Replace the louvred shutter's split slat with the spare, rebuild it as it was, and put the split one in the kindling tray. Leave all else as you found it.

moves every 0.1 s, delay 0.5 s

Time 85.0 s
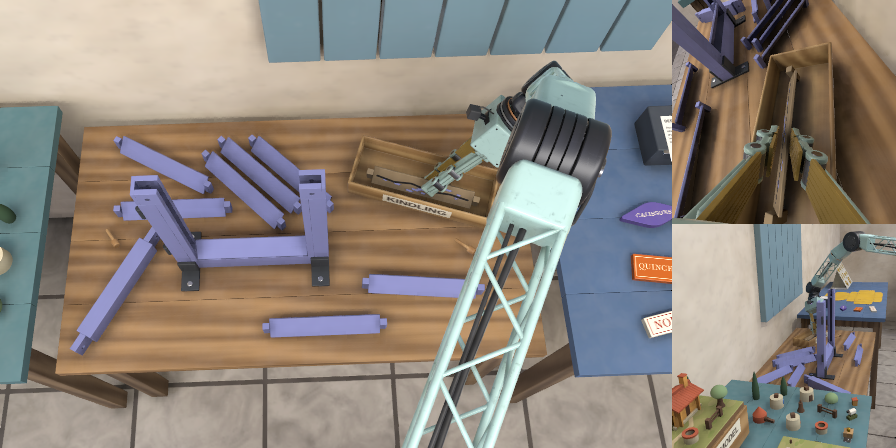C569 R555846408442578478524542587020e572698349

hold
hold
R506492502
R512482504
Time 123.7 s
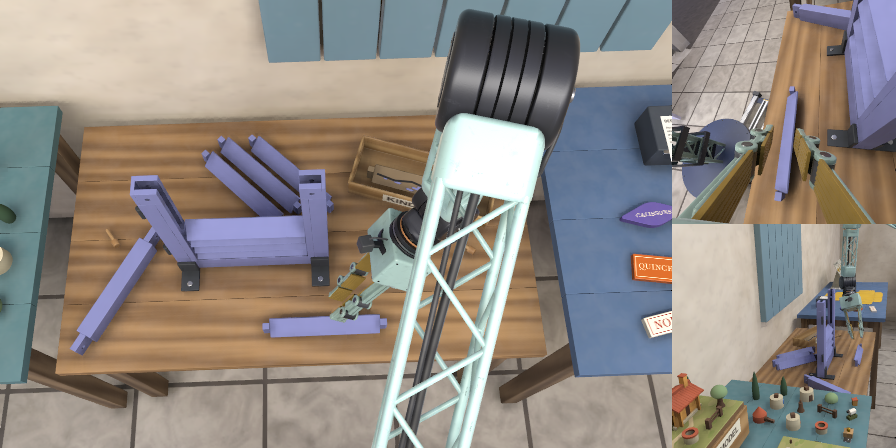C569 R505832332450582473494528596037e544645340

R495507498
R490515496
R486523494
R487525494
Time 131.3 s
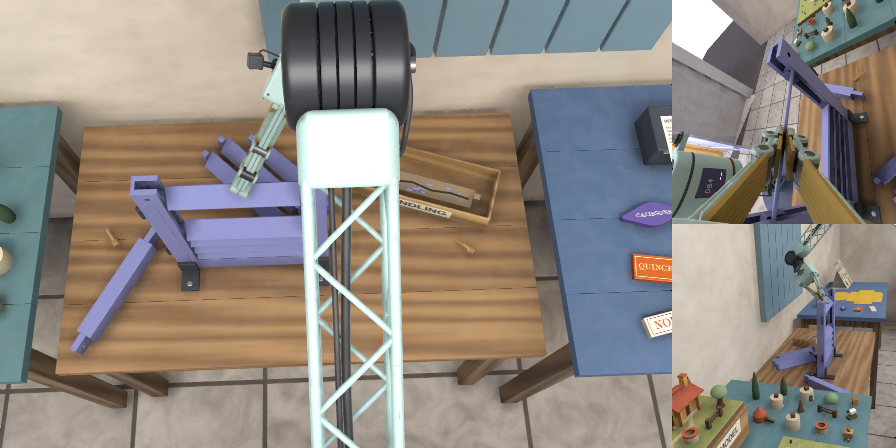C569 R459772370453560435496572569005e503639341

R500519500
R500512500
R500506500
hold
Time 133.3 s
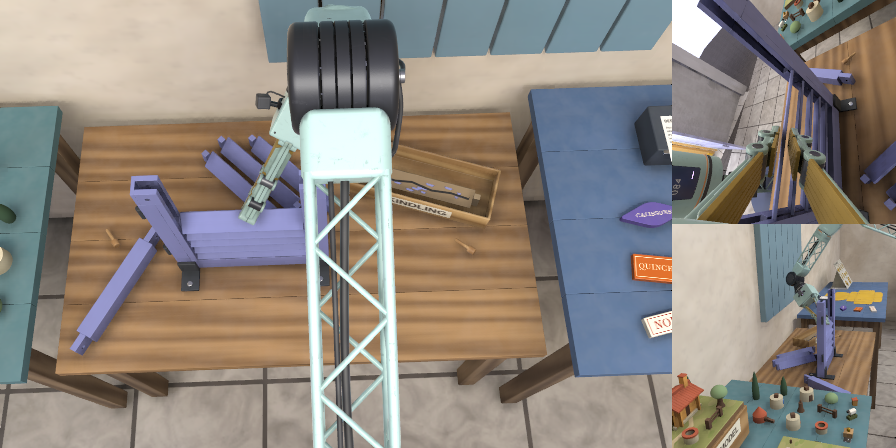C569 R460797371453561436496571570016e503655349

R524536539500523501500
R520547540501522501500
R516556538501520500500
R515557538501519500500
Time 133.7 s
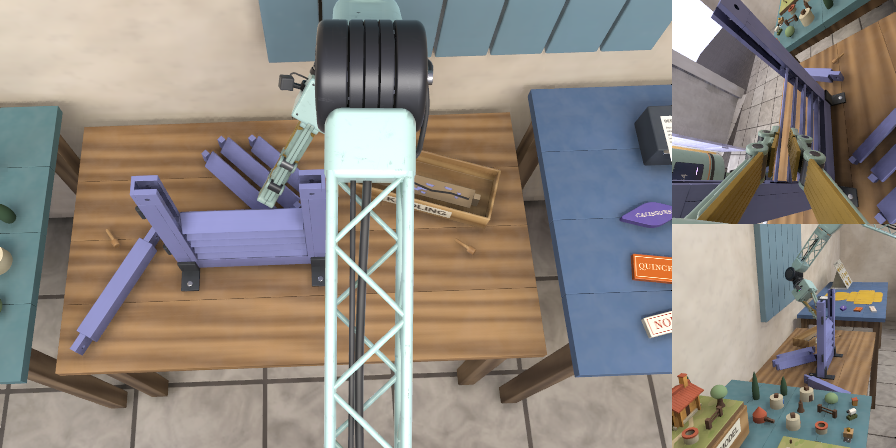C569 R473794382446562443506571570016e513655349

R515556538502520500500
R515554538502521500500
R515548535503521499500
R513542530503519499500
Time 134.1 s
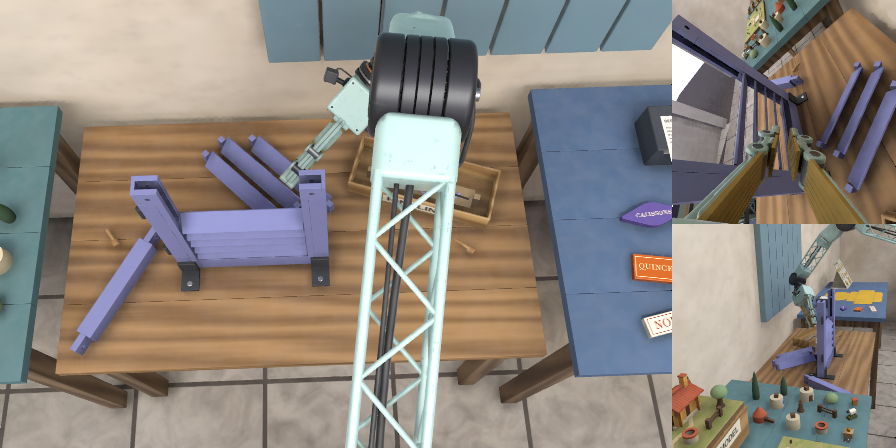C569 R481813398432560459525572565016e528671354

R509529522503515499500
R506520515503511499500
R502509508502507498500
hold
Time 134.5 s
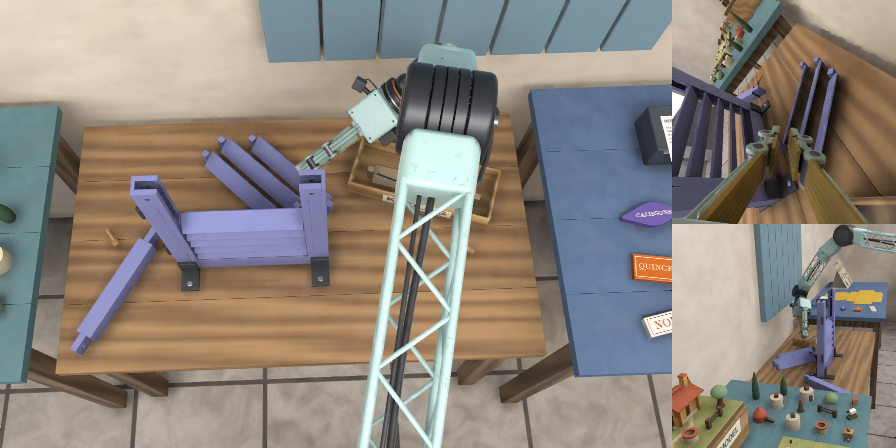C569 R487833413423560477540572556016e537691357

hold
hold
R493507499
R486513498
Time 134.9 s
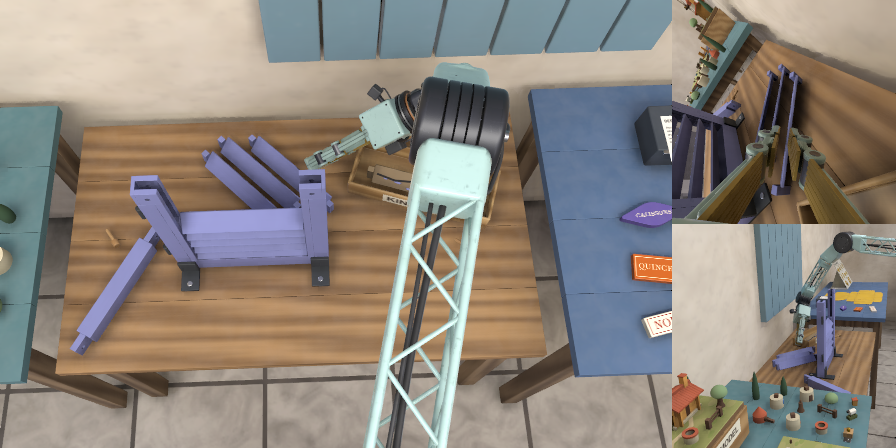C569 R489840418422561487546572552016e541697358

R480519498
R480519498
R482517498
R487513499501500500500
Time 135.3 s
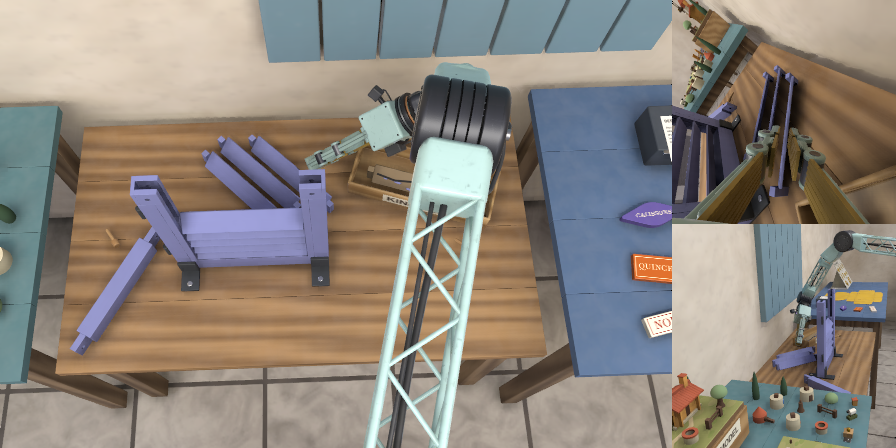C569 R489841418422561488548571552016e541696358

R493506499
hold
R500500500500500500500
hold
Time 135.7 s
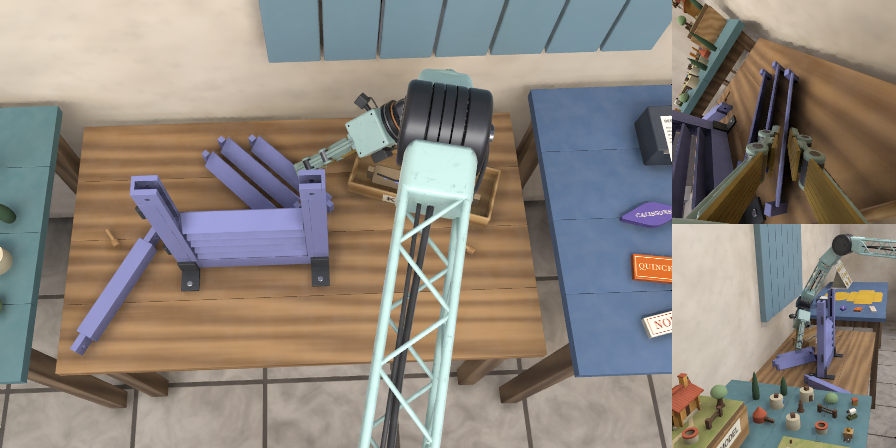C569 R480849417422561487547571552016e535701359

hold
R500500500500500500484
R500500500
hold
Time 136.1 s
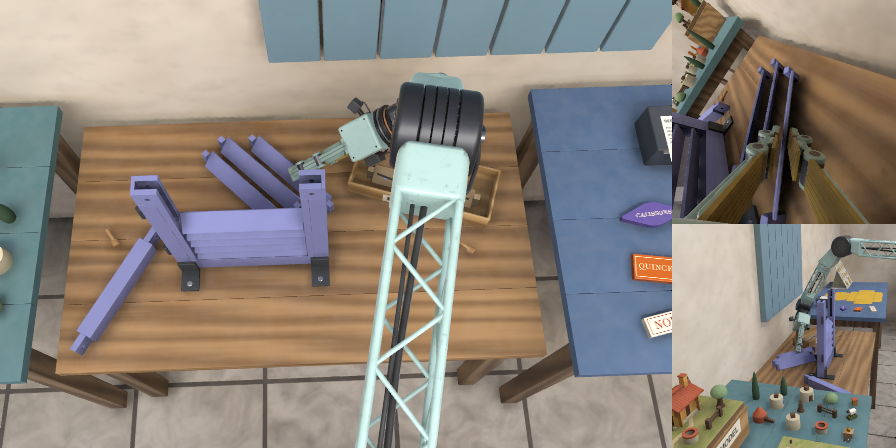C569 R479850417422561488547571553016e534702360

hold
hold
hold
hold
hold
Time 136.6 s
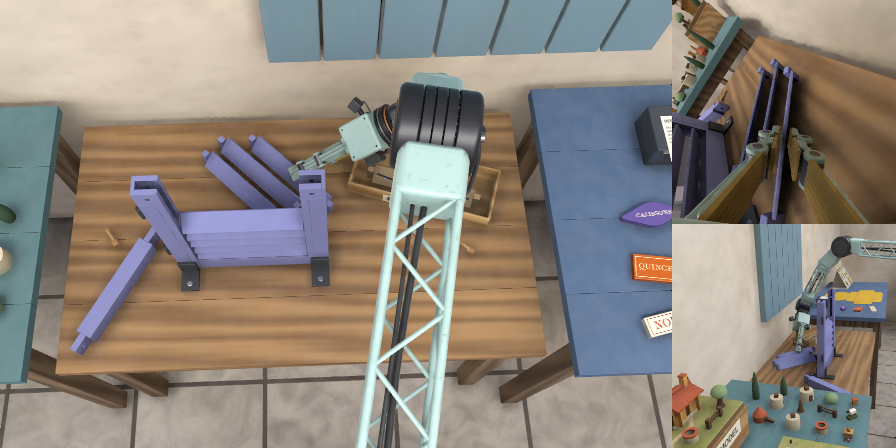C569 R479850417422561487547571553006e534702360

R500489500
R500477499
R499461496501498499500
R497451493501495499500
R494442485502489498500
R492439479503485497500
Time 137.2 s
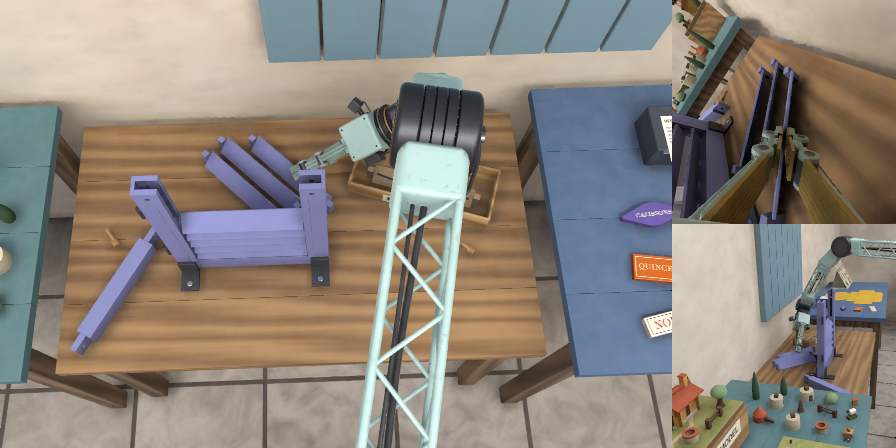C569 R479848417422561488547571553005e534701359

R491438475503482496500
R491438475503481496500
R490438476503481497500
R489437477503482497500
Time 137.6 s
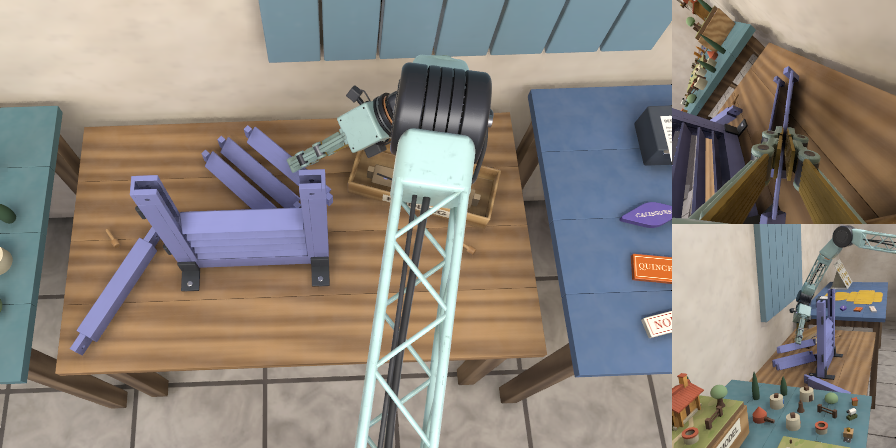C569 R478830414423563486545568558005e532682356

R489437479504482497500
R488436480504482498500
R486437481504482498500
R486436482503482499500
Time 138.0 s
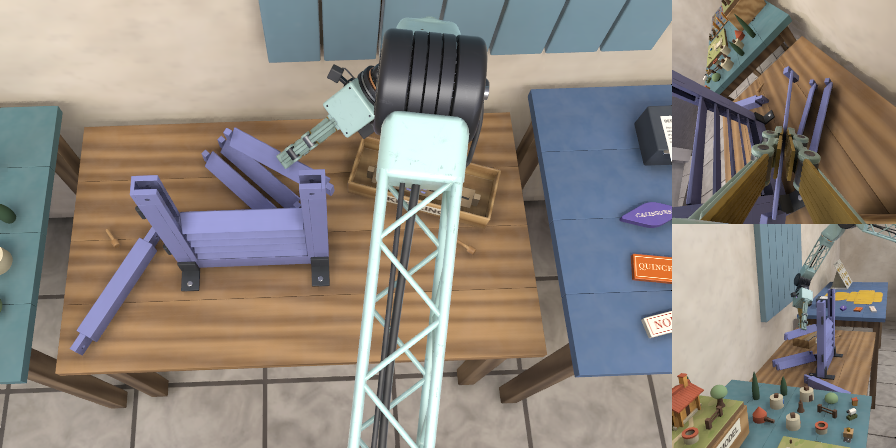C569 R474802403433569474533560573005e524657349

R486437482503483499500
R486438481503484499500
R486440474503486499500
R487444467502489500500
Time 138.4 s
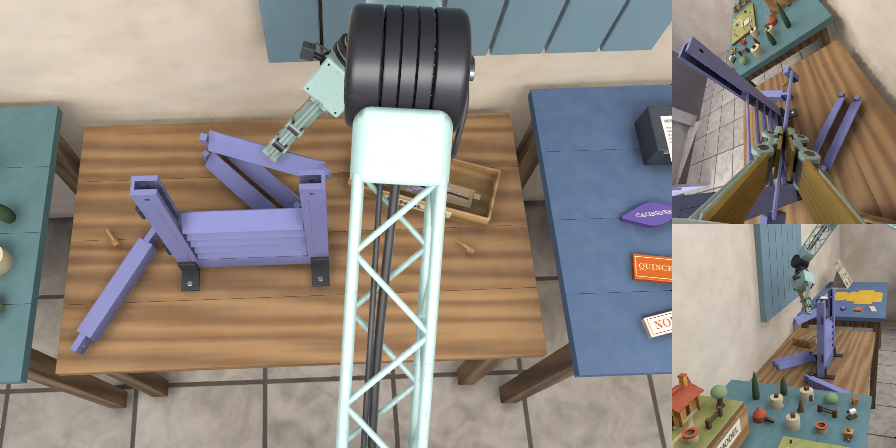C569 R469779395441574467520553583005e516635338

R490453462501493500500
R493465463499496500500
R495483466
R496499472
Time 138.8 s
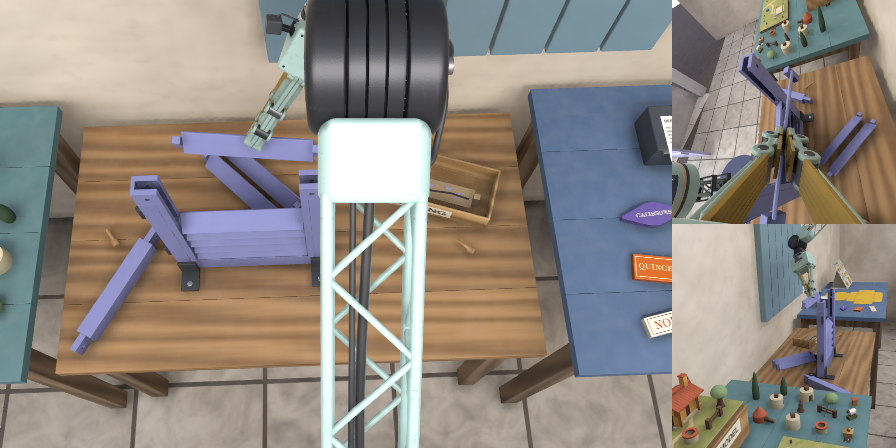C569 R463752385452578461501546589005e507617326

R498511484
R499514494
R500511500499499500500
hold
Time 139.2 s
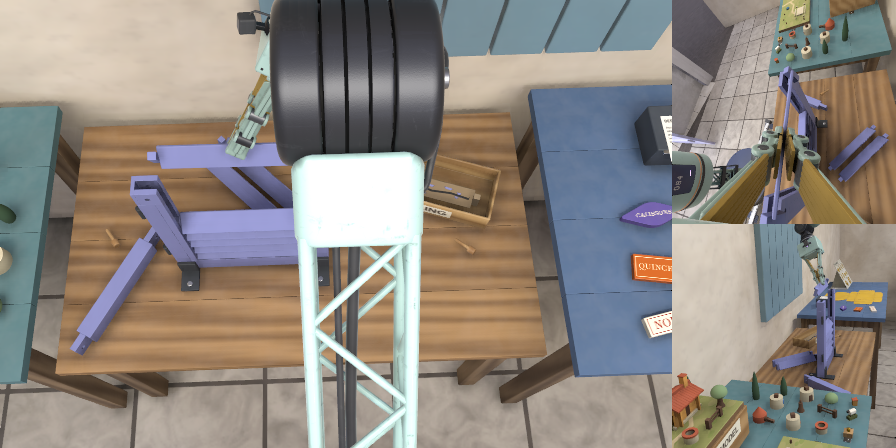C569 R460740372454579460498544590005e504602311

hold
hold
R500502500
R500505500500500499500
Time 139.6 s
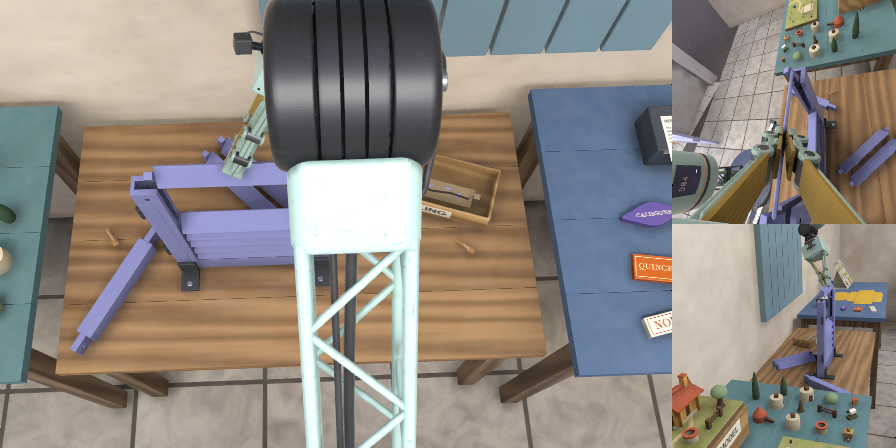C569 R460744368454578458496546589005e504603312

R498505500
R497504500500500500500
R498504499500500502500
R500505498500500503500
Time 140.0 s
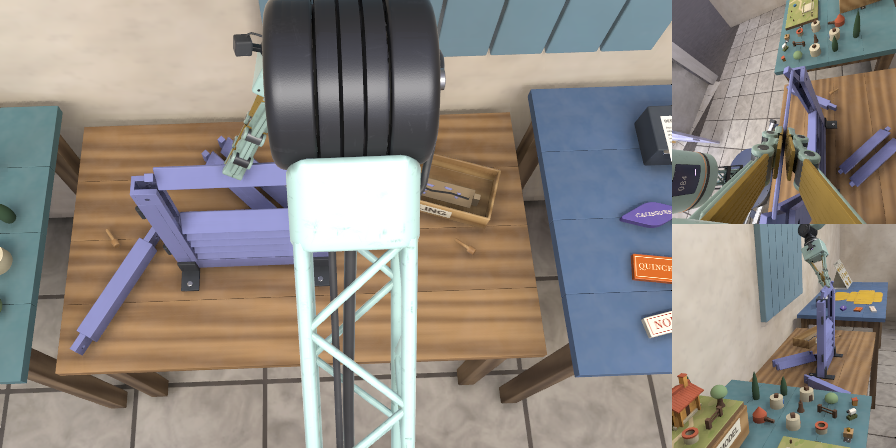C569 R460744368454578458497545589005e504603312

R502505498497500503500
R502504499493500501500
R501506503487500500500
R500510505483500499500
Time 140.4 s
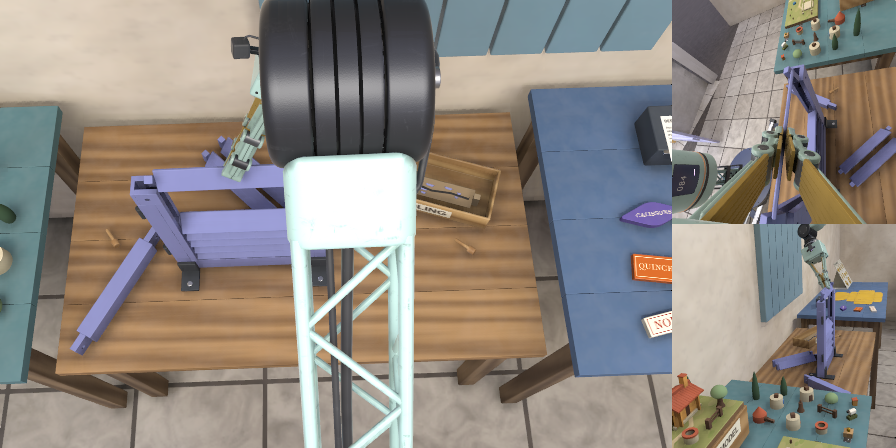C569 R459747368454578458496546589005e503604313

R500515506481500500500
R500516506483500501500
R500511504489501501500
R500505501
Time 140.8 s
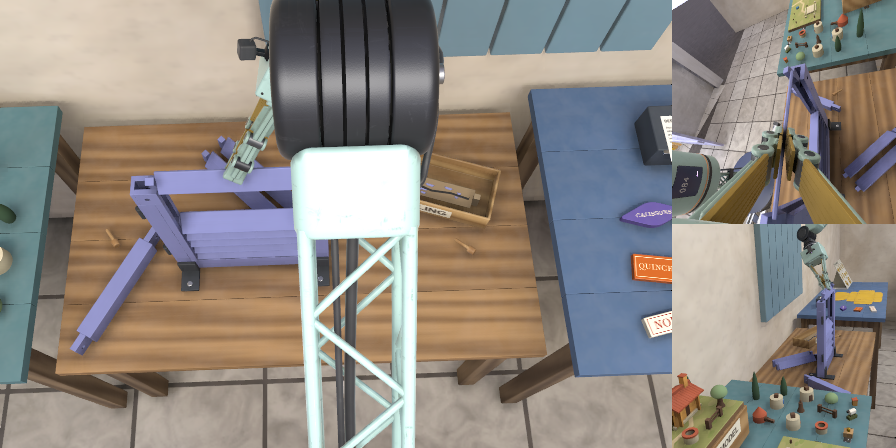C569 R459748368453572449496556583005e504610319

hold
hold
R500511500
R500524500
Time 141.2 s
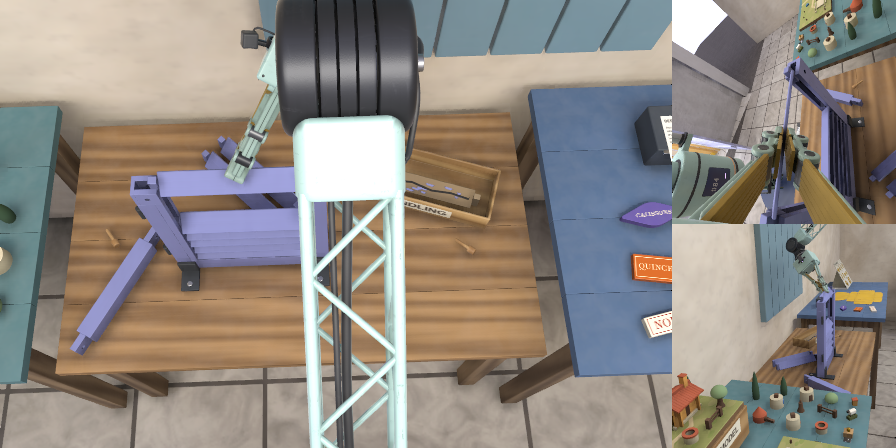C569 R459753370454561436496571571005e503627333

R500539501
R500547501
R500550500
R500549500
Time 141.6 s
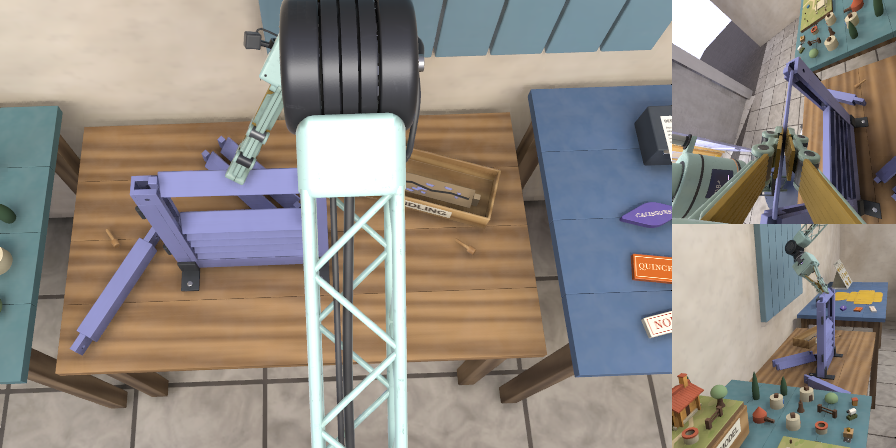C569 R459755370453562437497570571005e503627333

R500540500
R500531500
R501519500
R500512500
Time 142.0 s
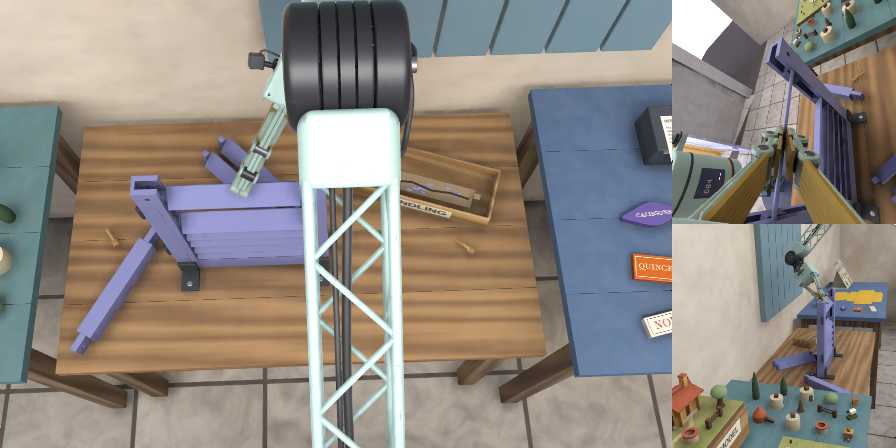C569 R459773370453560435496572570005e503639341

R500505500
R500502500
hold
hold
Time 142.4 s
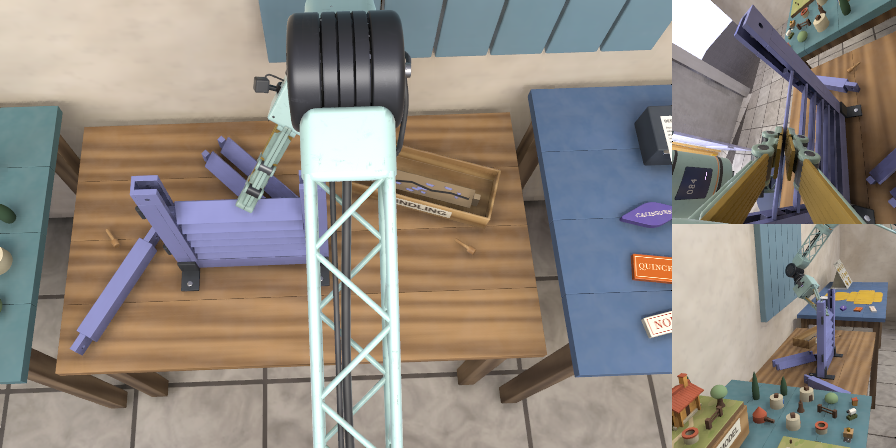C569 R459786370453560436496571570005e503648345

R500500500500499500510
hold
hold
hold
hold
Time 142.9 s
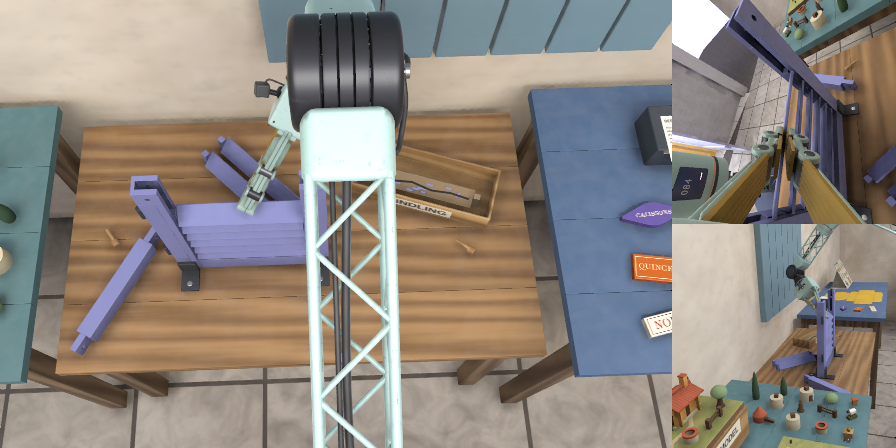C569 R459788370453561437496571571005e503648345

hold
R507495505
R515491511
R522487516500501500500
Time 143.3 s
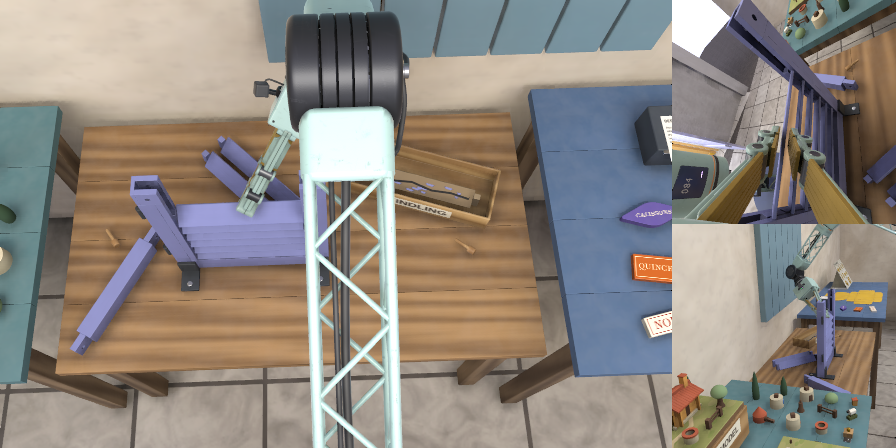C569 R459788370453561436496571571016e503648345

R522490517499502500500
R517501519499505500500
R510517521500508500500
R505534526500513500500
R504544531500517500500
R503552535500520501500
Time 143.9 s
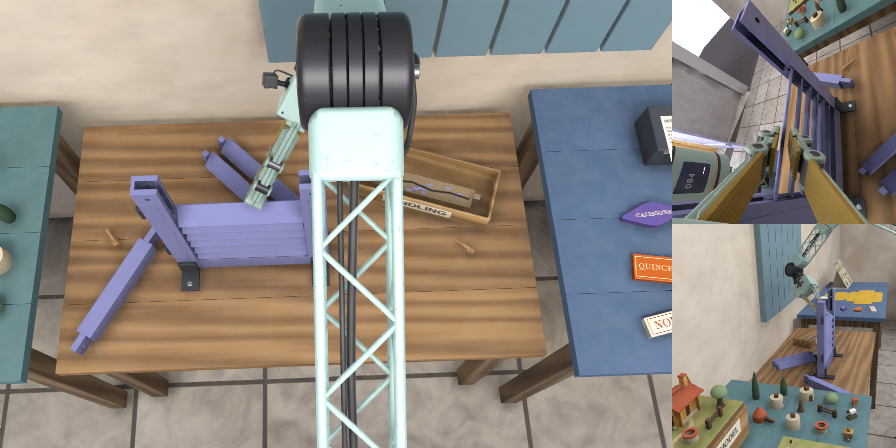C569 R466784375453561437497570571016e508648346

R501554536501521501500
R501556536502521500500
R501556536502522500500
R501555536503523499500
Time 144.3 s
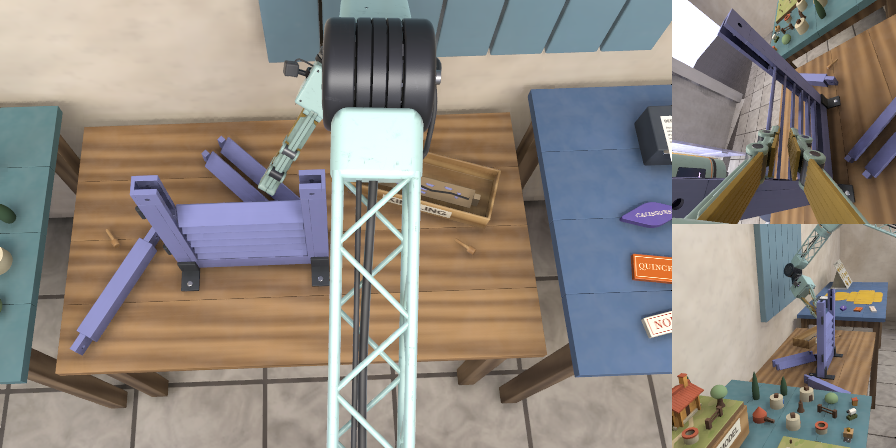C569 R470792385446561443506571570016e515659350

R502554536503523499500
R501547532503522499500
R501541527502519499500
R501528519503515499500
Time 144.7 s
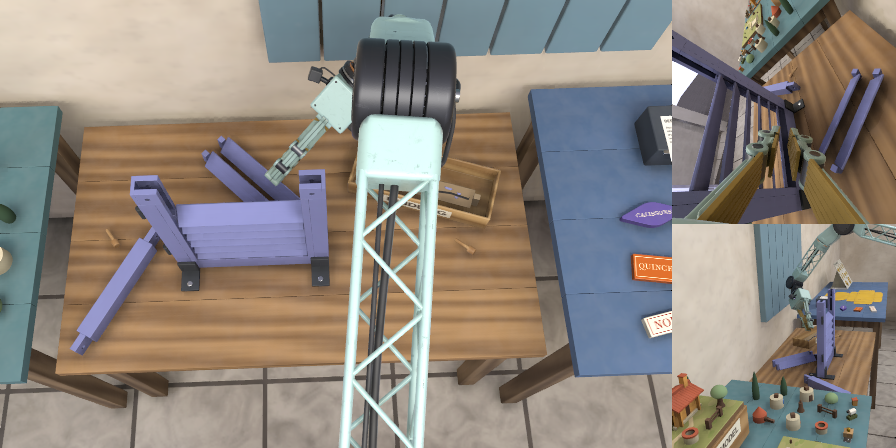C569 R470813399432560458523572565016e523678356

R500519513503510499500
R500509506502506499500
R500504502
hold
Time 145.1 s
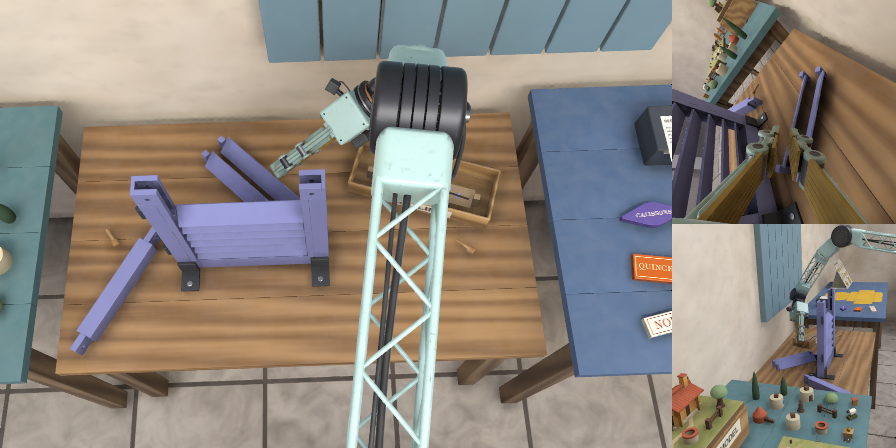C569 R471835414423560479542572555016e528692359

hold
R492506500
R485512499
R480518498
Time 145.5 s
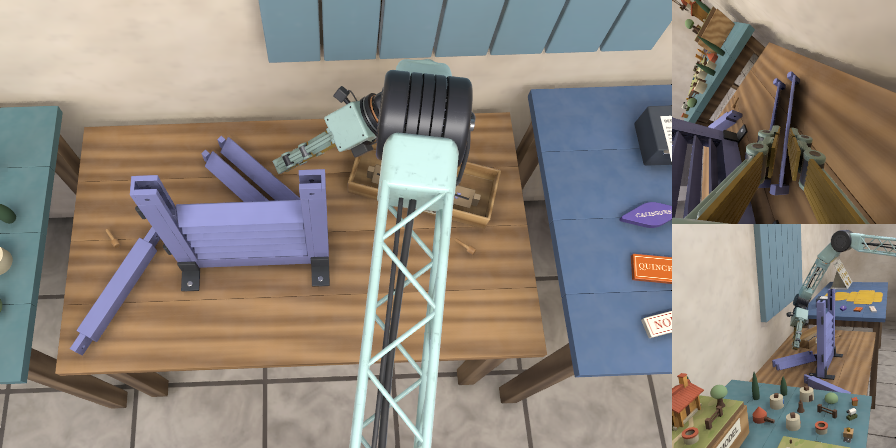C569 R471840417422561487547572552016e529694359

R480519498
R483516498
R486513498
R493507498
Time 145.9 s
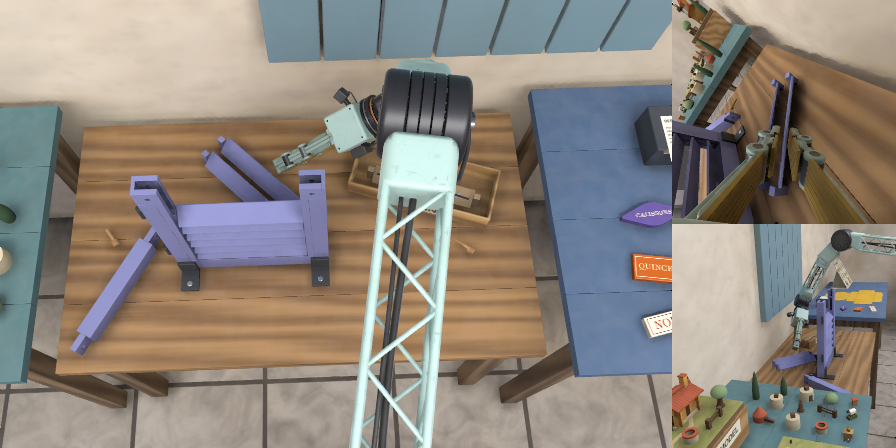C569 R468843417422561488547571552016e527695359

hold
hold
hold
hold
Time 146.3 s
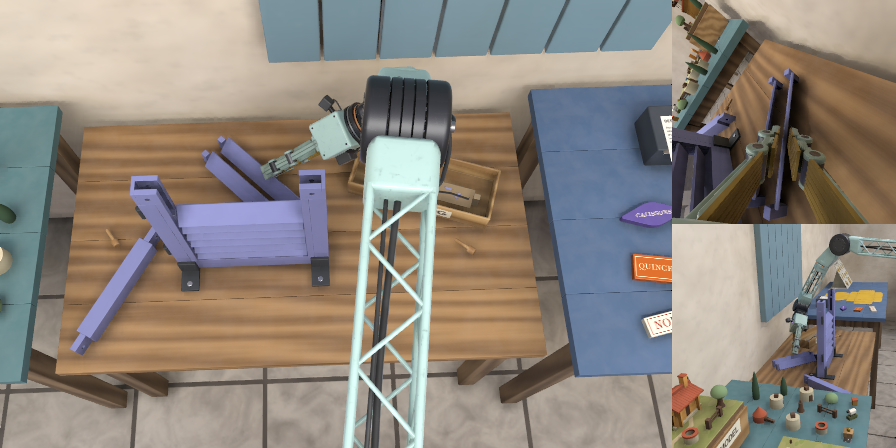C569 R462849416422561487547571552016e522700361

R500500500500500500484
hold
hold
hold
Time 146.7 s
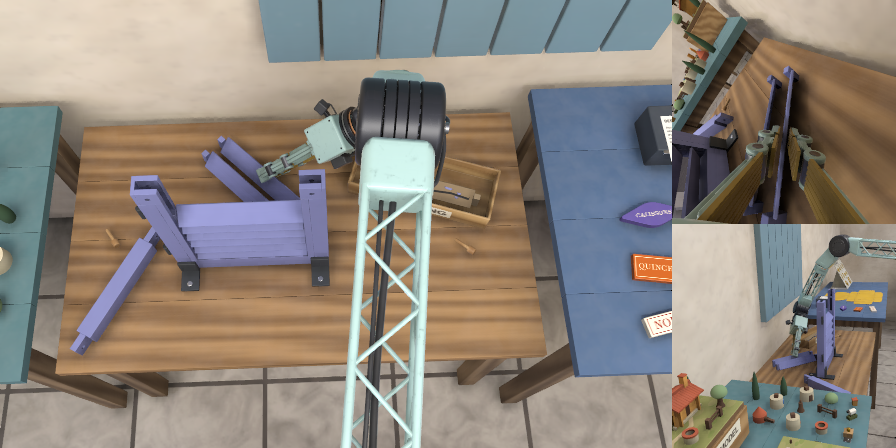C569 R461850416422561488547571552016e522700361

hold
hold
R500489501
R500477500
R500461497501498499500
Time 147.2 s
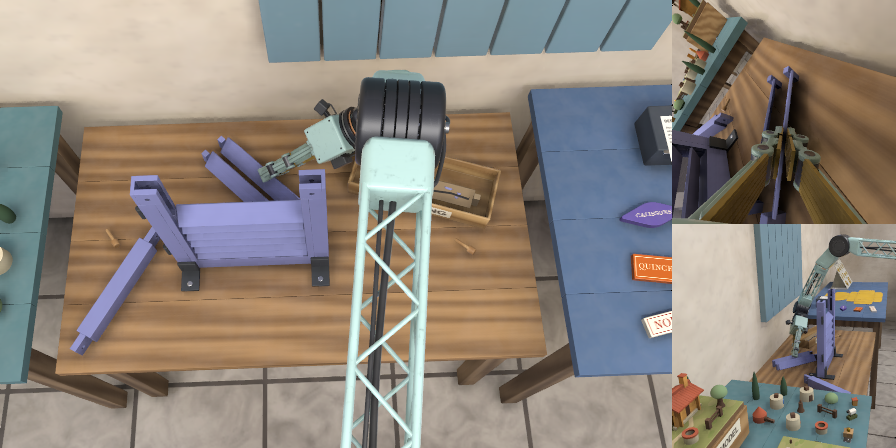C569 R461850416422561488547571552005e522700361

R500452493501495499500
R500442488502490498500
R500438483503485497500
R499437480503482496500
R499436481503482496500
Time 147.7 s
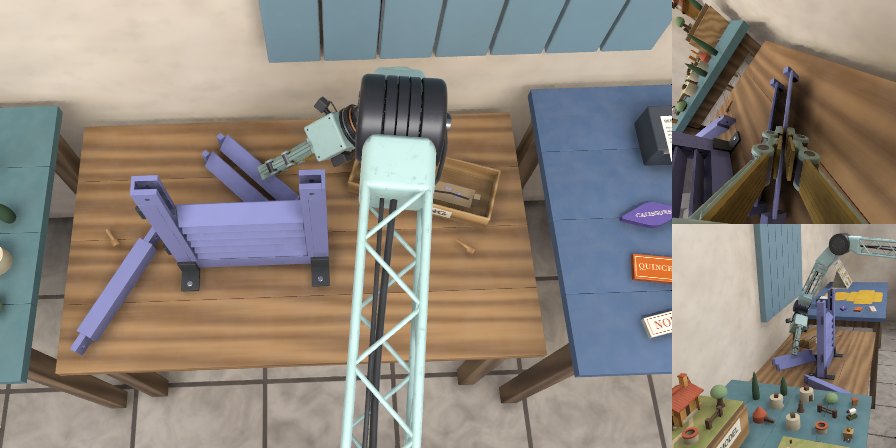C569 R461842416422561489548570553005e522692359

R499436482504481497500
R499436482504481497500
R499436484504481497500
R499435485504481497500
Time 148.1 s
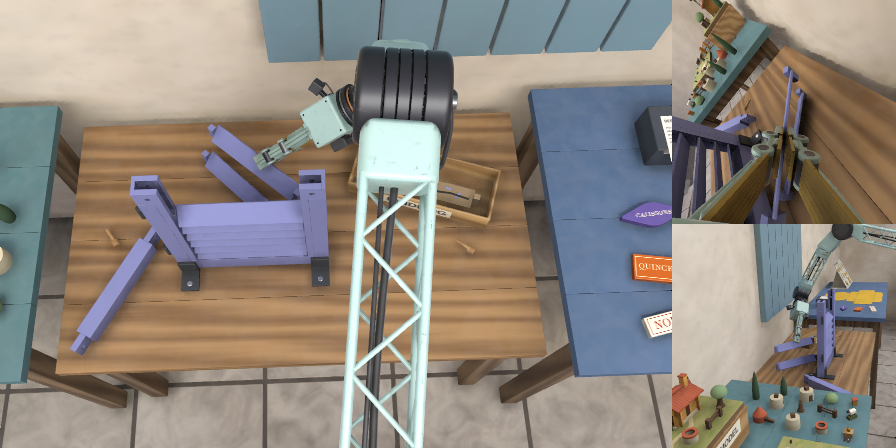C569 R461817409427566481542565564005e518668354

R498435485504481498500
R498436483504481499500
R499438478504483499500
R498440472503485499500
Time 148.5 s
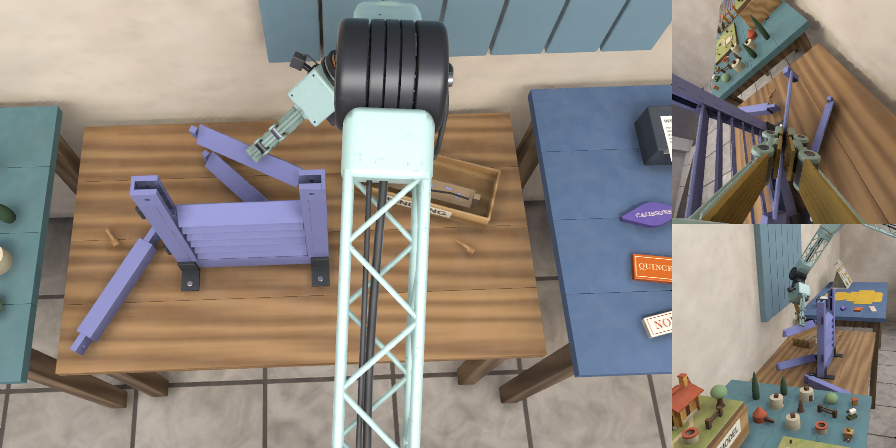C569 R461795403435571472530558576005e513646345

R499444465502488499500
R499449460501490499500
R500457458500493500500
R499466460499495500500
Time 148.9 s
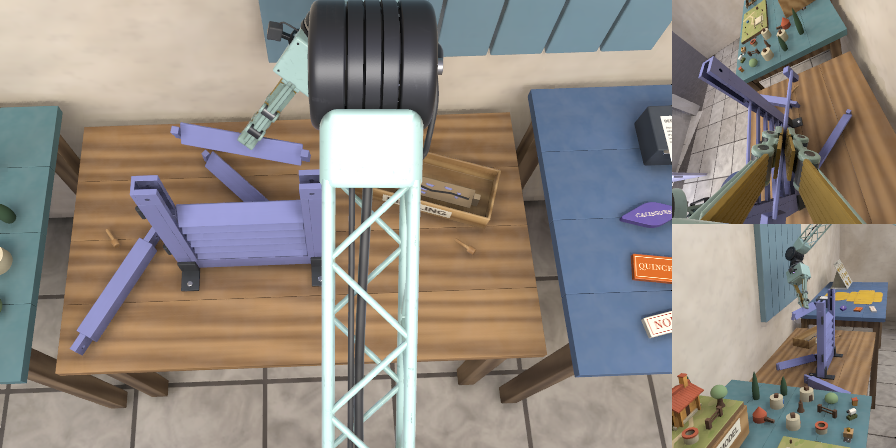C569 R460768396445575464512550586005e507628333

R500482466
R499498473498497500500
R499510484
R500514494
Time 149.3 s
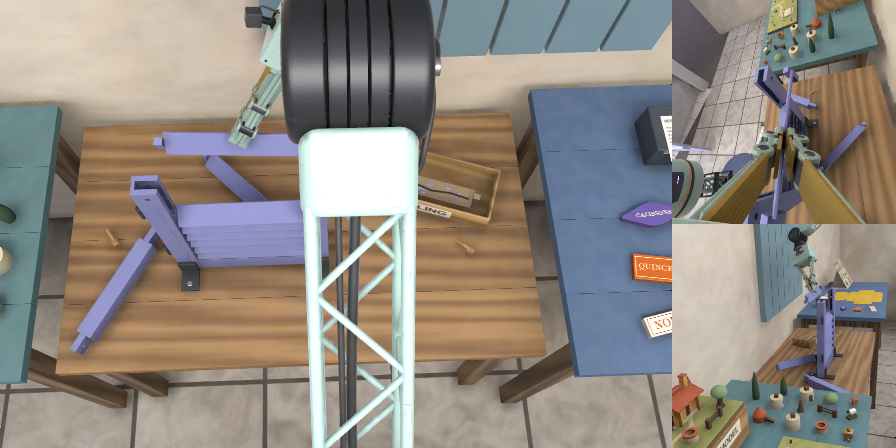C569 R460744379452579461500544590005e505608317

R501511500
hold
R500500500
hold
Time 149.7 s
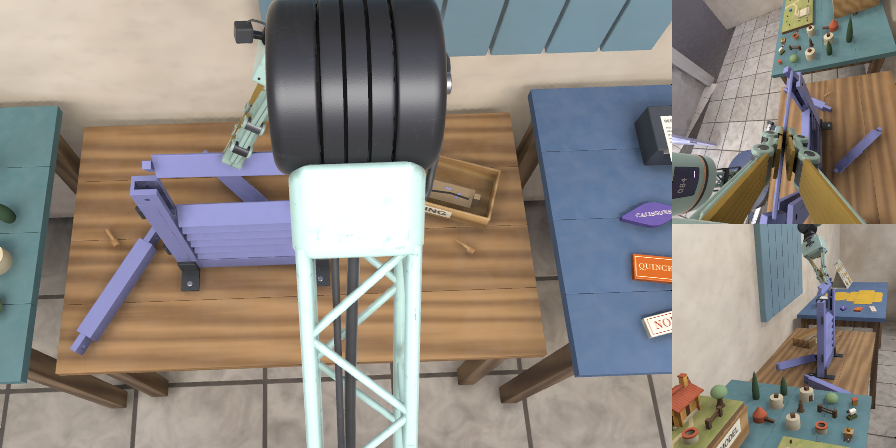C569 R460741368453578460497544590005e504601310

hold
R499503499500500499500
R499505499
R497505499
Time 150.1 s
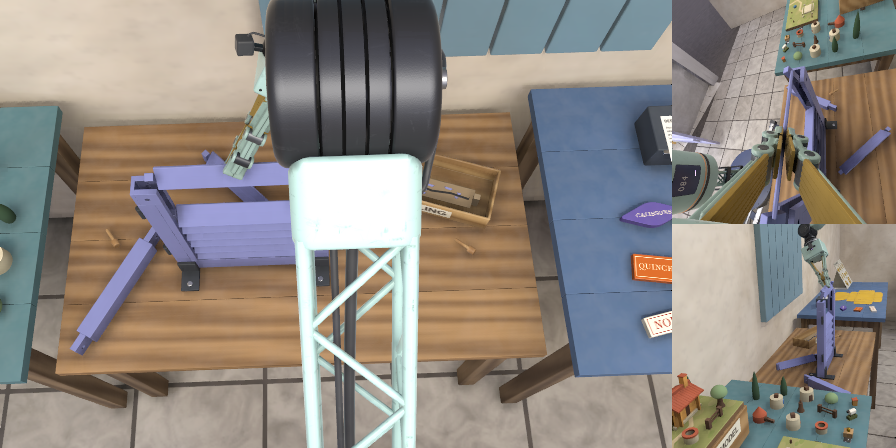C569 R460744368453578458496546589005e504603312

R497503500
R498504499500500502500
R501505498500500503500
R502505498497500502500
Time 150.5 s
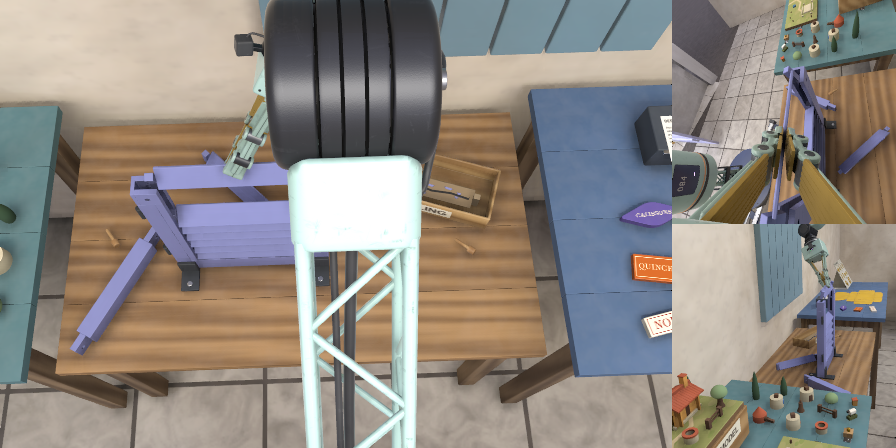C569 R460745368454579459497545589005e504603312

R502504499493500501500
R500507503487500500500
R500510505483500500500
R499515506481500500500
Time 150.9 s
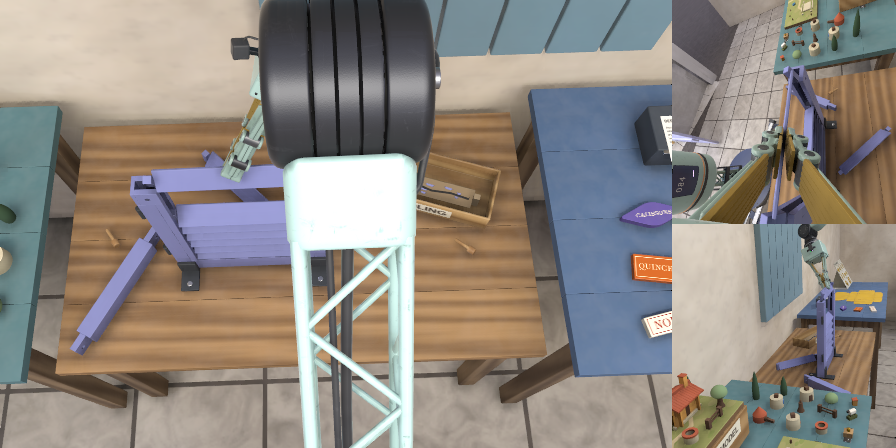C569 R459747367453578458496545589005e504604313

R500516506483500500500
R500511504489500500500
R500505501495501501500
hold
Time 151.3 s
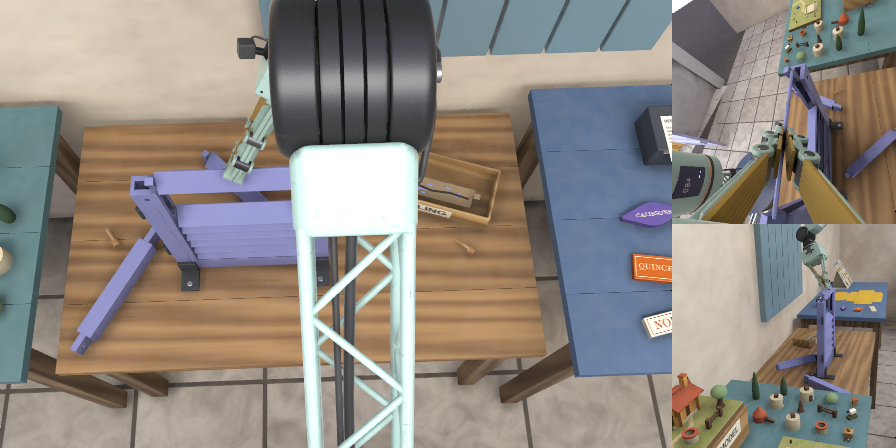C569 R459749368453571447496558581005e504613322

hold
R500512500
R499525500
R499539501
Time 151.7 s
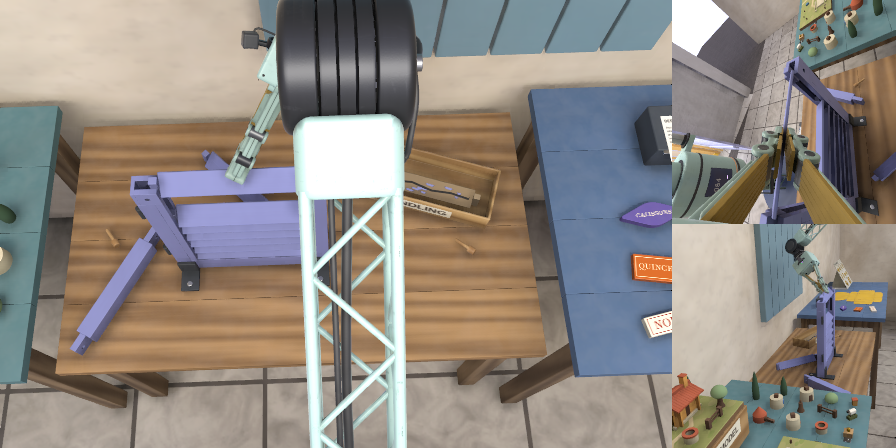C569 R459754370454561436497571570005e503627333

R500545501
R500542500
R500533500
R500521500
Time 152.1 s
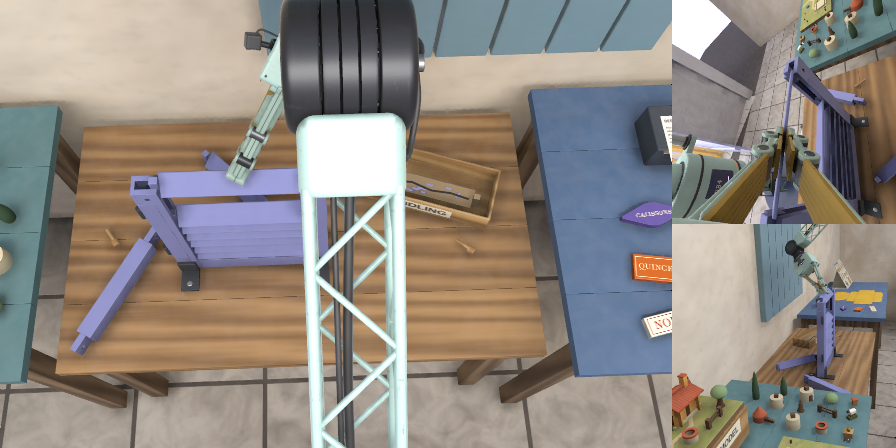C569 R459758370453561436496571571005e503629335

R500513500
hold
R500501500
hold
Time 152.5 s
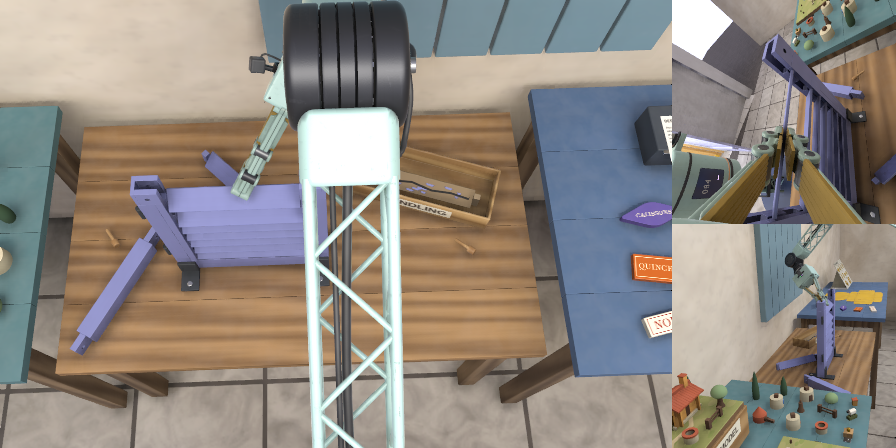C569 R459773370453560435496572569005e503641341

hold
R500500500500500500510
hold
hold
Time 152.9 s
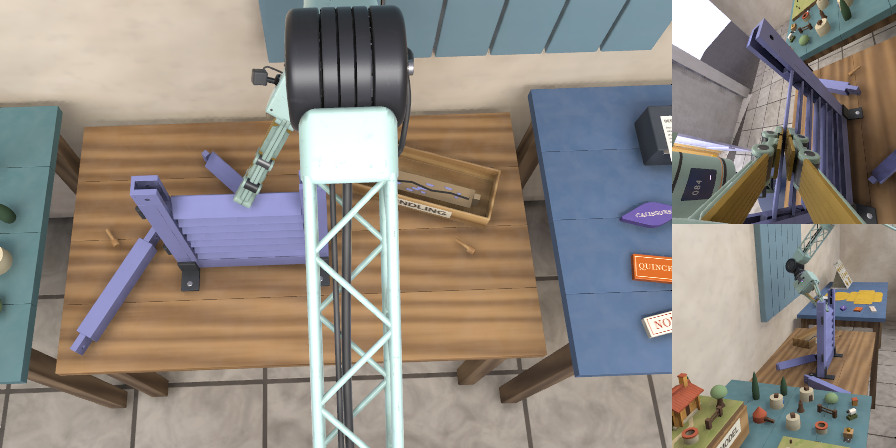C569 R459778370453561436497571571005e503641342

hold
hold
hold
R508495505
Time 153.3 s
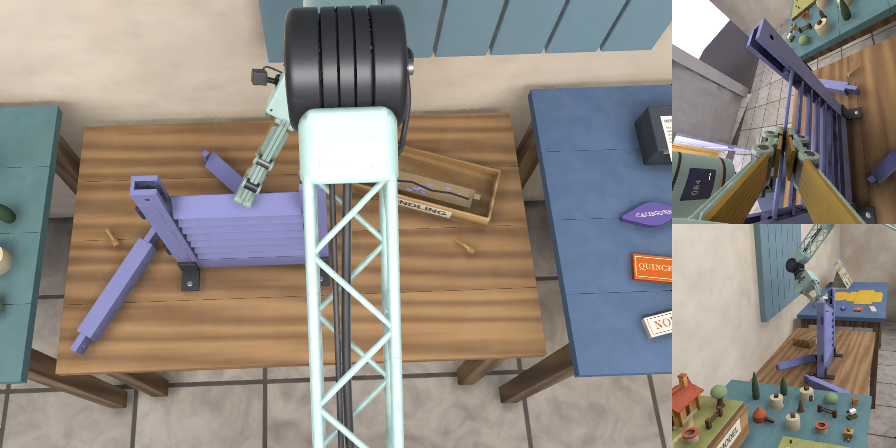C569 R459778370453561437497571571016e503641342

R516490511
R523487517
R522491519500502500500
R516504521499505500500
R508520522499509500500
R499539524500514500500
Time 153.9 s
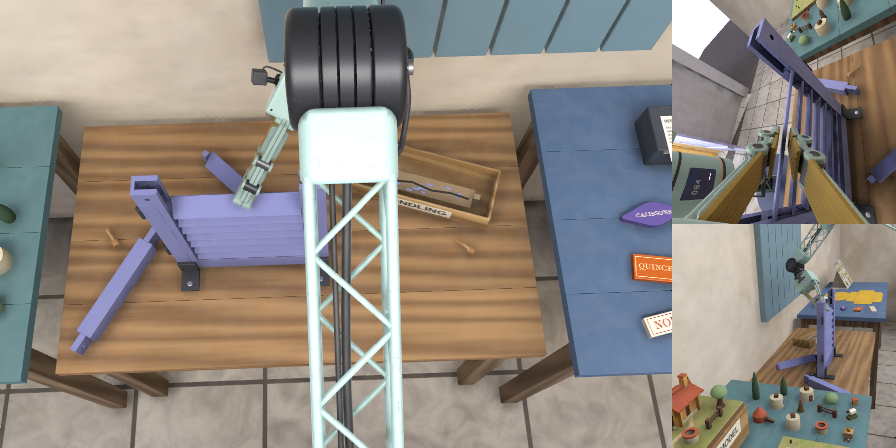C569 R462776372453561437497570571016e505641342

R496552524500518500500
R494559524501520500500
R492563524501521500500
R492563524502522500500
